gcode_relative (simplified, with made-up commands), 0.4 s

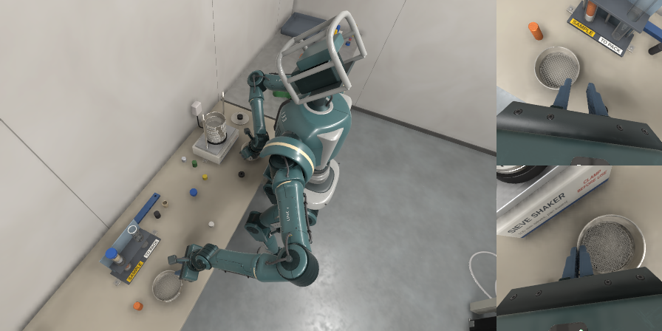R 305 -33 31, 43 -15 -89, -34 -94 -1, 4. L 270 587 90, 53 19 -82, 33 -94 -1, 30. Base. Camera -27 731 1085, 22 -55 -81, -90 -43 4

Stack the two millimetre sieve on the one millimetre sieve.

T1 G91 G1 X0.0 Y0.0 Z8.3 A0.0 B0.0 C0.0 S0.3
